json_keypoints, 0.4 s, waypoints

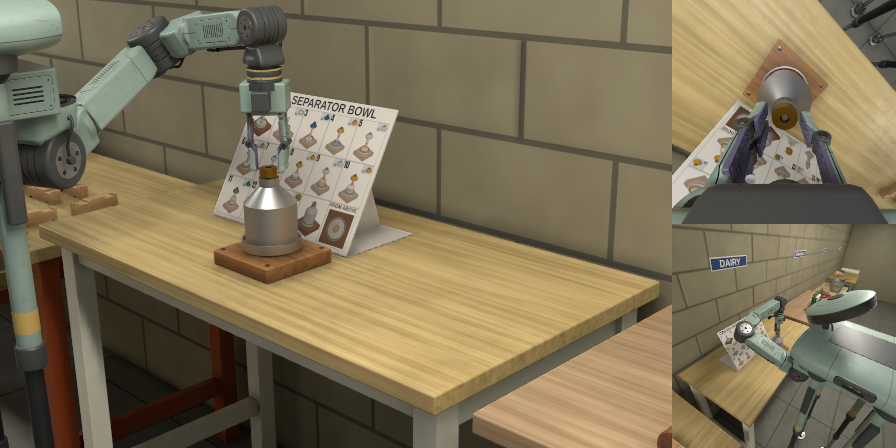R 552 -245 201, 0 0 -100, -69 73 0, 41. Base. Camera -437 -1724 645, 58 75 -31, 79 -62 -3
{"arm": {"points": [551.6, -244.7, 321.1, 572.9, -266.9, 201.2, 530.8, -222.7, 201.1]}, "base": [0.0, 0.0, 0.000]}

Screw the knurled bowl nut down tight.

{"arm": {"points": [551.6, -244.3, 320.9, 565.9, -258.7, 200.9, 537.8, -230.1, 200.8]}}
